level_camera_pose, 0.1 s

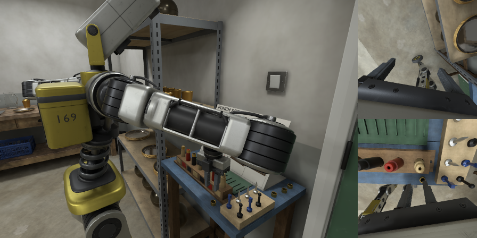R 115 417 566, 0 100 0, 71 0 -70, 28. L -454 338 1020, 0 100 0, 100 0 -8, 110. Base. Camera 482, 0 28 96, 100 2 0
R529604391500600500571500430028 L386585505500600500600500492110 B500500500

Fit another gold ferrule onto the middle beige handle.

R530608387500600500571500430028
